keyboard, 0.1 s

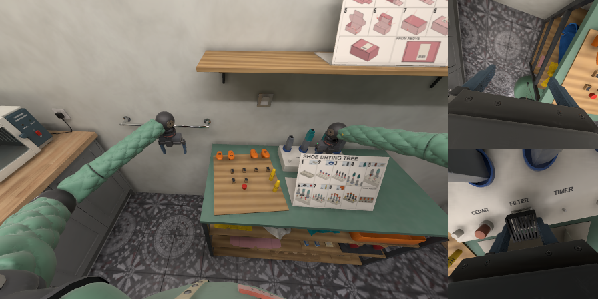R 595 712 654, 0 100 0, 100 0 -6, 53. L -286 633 631, 0 100 0, 100 0 0, 110. Base. Camera 1639, 0 70 71, 100 0 0

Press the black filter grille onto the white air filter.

R> f5 x10
